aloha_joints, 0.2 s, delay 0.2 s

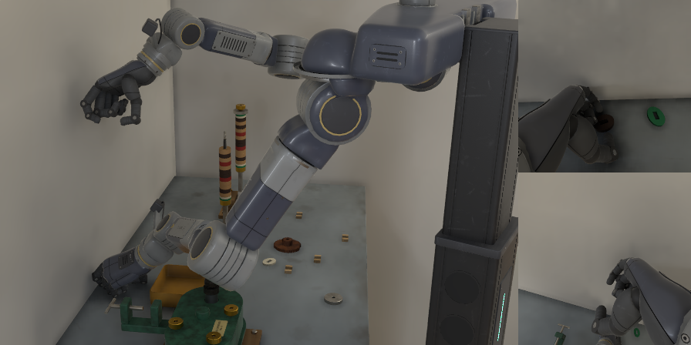R joints -9 88 -70 62 66 -62 60, 533 242 401, -17 47 -87, 94 35 0, 24, tips 16 20 107, 17 74 107, 7 44 74, -10 40 66, -21 39 59. L joints 39 36 -88 64 -8 -44 114, 605 163 1, 35 -36 -87, -72 -69 -1, 24, tips 17 -20 106, 17 -74 108, 6 -44 74, -10 -40 66, -22 -39 59. Torso joints 659. Base. Camera -387 1197 782, 49 -80 -34, -85 -53 1
[0.678, 0.635, -1.529, 1.121, -0.134, -0.765, 1.992, 0.25, 0.017, -0.020, 0.106, 0.017, -0.074, 0.108, 0.006, -0.044, 0.074, -0.010, -0.040, 0.066, -0.022, -0.039, 0.059, -0.160, 1.542, -1.220, 1.077, 1.158, -1.085, 1.048, 0.25, 0.016, 0.020, 0.107, 0.017, 0.074, 0.107, 0.007, 0.044, 0.074, -0.010, 0.040, 0.066, -0.021, 0.039, 0.059, 0.659, 0.000, 0.000, 0.000]

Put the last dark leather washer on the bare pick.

[0.674, 0.634, -1.526, 1.117, -0.137, -0.766, 1.995, 0.19, 0.017, -0.024, 0.106, 0.017, -0.069, 0.108, 0.006, -0.043, 0.073, -0.010, -0.040, 0.066, -0.021, -0.039, 0.059, -0.160, 1.542, -1.220, 1.077, 1.158, -1.085, 1.048, 0.25, 0.016, 0.020, 0.107, 0.017, 0.074, 0.107, 0.007, 0.043, 0.073, -0.010, 0.040, 0.066, -0.022, 0.039, 0.059, 0.659, 0.000, 0.000, 0.000]
